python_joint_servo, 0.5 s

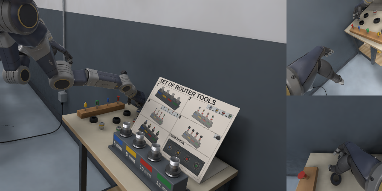R joints -32 45 52 42 -4 -33 8, 686 -11 60, 16 54 -82, 96 -28 0, 25, tips 15 19 125, 15 74 125, 6 44 74, -10 40 66, -22 39 59. L joints 19 15 24 120 25 -109 -41, 383 340 219, 0 0 -100, -98 19 0, 96, tips 15 12 123, 21 -106 124, 4 -106 125, -13 -107 122, -28 -104 102. Torso joints 680. Base. Camera -28 -929 529, 61 72 -34, 78 -61 11
right.servo_j([-0.560, 0.782, 0.910, 0.730, -0.072, -0.571, 0.132])
right.gripper.move(0.025)
right.move_thumb(0.015, 0.019, 0.125)
right.move_index(0.015, 0.074, 0.125)
right.move_middle(0.006, 0.044, 0.074)
right.move_ring(-0.010, 0.040, 0.066)
right.move_little(-0.022, 0.039, 0.059)
left.servo_j([0.337, 0.260, 0.418, 2.099, 0.439, -1.905, -0.718])
left.gripper.move(0.096)
left.move_thumb(0.015, 0.012, 0.123)
left.move_index(0.021, -0.106, 0.124)
left.move_middle(0.004, -0.106, 0.125)
left.move_ring(-0.013, -0.107, 0.122)
left.move_little(-0.028, -0.104, 0.102)
torso.move(0.680)
base.move(0.000, 0.000, 0.000)

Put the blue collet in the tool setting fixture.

right.servo_j([-0.493, 0.859, 0.770, 0.656, -0.254, -0.720, 0.014])
right.move_ring(-0.010, 0.040, 0.067)
right.move_little(-0.021, 0.039, 0.059)
